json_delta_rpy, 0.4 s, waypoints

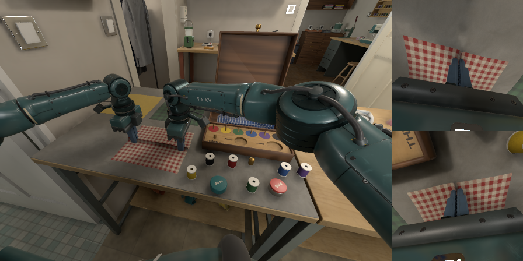R 481 150 13, 0 1 -100, -100 0 0, 2. L 486 339 13, 0 1 -100, 100 -1 0, 2. Base. Head 12 38. Camera 113 18 389, 77 16 -61, 21 -98 0

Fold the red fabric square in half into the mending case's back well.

{"right": {"position": {"x": -0.1, "y": 0.0, "z": 19.4}, "rotation": {"roll": 0.0, "pitch": 0.1, "yaw": 0.0}, "grip": 0.01}, "left": {"position": {"x": -1.8, "y": -0.4, "z": 18.4}, "rotation": {"roll": 0.0, "pitch": 0.2, "yaw": 0.0}, "grip": 0.01}, "base": {"forward": 0.0, "left": -0.1, "turn_left": 0.0}}
